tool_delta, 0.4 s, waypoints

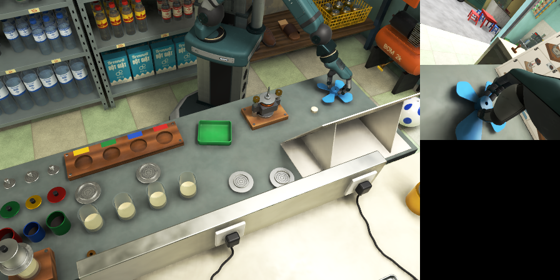R 494 946 1002, 0 100 0, 81 0 -59, 28, tips 15 24 124, 24 67 125, 6 67 125. Base. Camera 1784, 0 79 62, 100 0 0

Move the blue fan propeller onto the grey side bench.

R502500510500500500505t500496500i500503500m500503500 B500500500
